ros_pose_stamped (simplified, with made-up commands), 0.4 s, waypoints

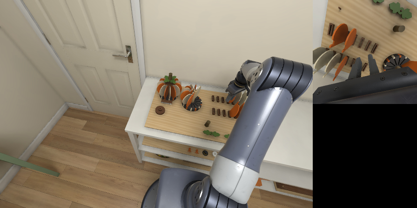R 617 -147 976, 1 0 -100, -65 76 -1, 20. Base. Camera 15 170 1589, 60 14 -79, 22 -97 0
pose: {position: {x: 0.6173, y: -0.1467, z: 0.9762}, orientation: {x: -0.348, y: 0.937, z: -0.001, w: 0.007}}
gripper: {position: 0.0204}
base: {forward: 0.0000, left: 0.0000, turn_left: 0.000}

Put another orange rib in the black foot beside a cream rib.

pose: {position: {x: 0.5921, y: -0.1935, z: 0.9762}, orientation: {x: -0.088, y: 0.996, z: -0.003, w: 0.007}}
